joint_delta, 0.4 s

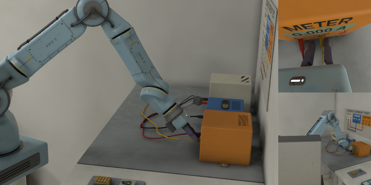R joints 48 45 -6 106 -129 23 -52, 394 -536 845, 12 -71 -70, -92 -34 18, 24. Torso joints 468. Base. Camera -850 -1084 1417, 81 50 -30, 52 -85 1

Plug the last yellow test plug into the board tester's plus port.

R507427531564452477504500 B500500500
